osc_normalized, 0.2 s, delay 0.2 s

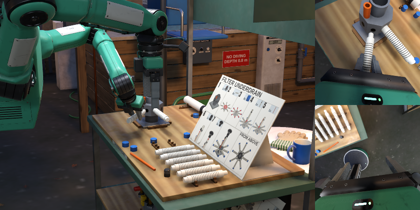R 460 -350 355, 0 0 -100, 0 -100 0, 110. L 518 302 93, 32 48 -82, 82 -57 -1, 22. Base. Camera 230 -1577 698, 19 94 -28, 98 -20 -1

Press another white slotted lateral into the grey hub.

[0.000, 0.000, 0.000, 0.000, 0.000, 0.000, -1.00, 0.010, 0.006, -0.003, 0.000, 0.000, 0.000, 0.99, 0.000, 0.000, 0.000]
